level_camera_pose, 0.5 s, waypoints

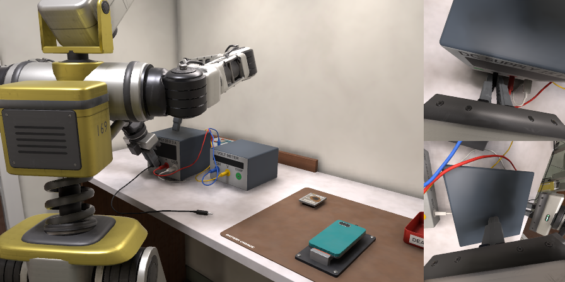R -125 281 1214, -22 96 -20, -37 -27 -89, 0. L -193 383 1132, 30 87 39, 79 0 -62, 11. Base. Camera 435, 0 26 96, 100 0 0
R469570554478596480463473411000 L452596533530587539579500438011 B500500500

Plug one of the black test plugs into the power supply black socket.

R468575553478595478464471411000 L452596533530587539579500438021
